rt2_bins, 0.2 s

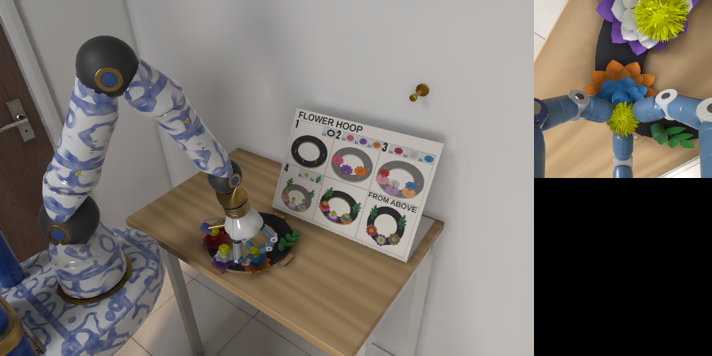R 365 -200 45, 15 -8 -98, 97 18 14, 21, tips 0 -18 132, 16 9 132, -16 9 132. Base. Camera -163 -756 777, 61 57 -56, 64 -77 -8

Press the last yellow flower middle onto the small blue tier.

0 128 128 122 128 128 128 245 128 128 128 128 128 128 128 128 128 128 128 128
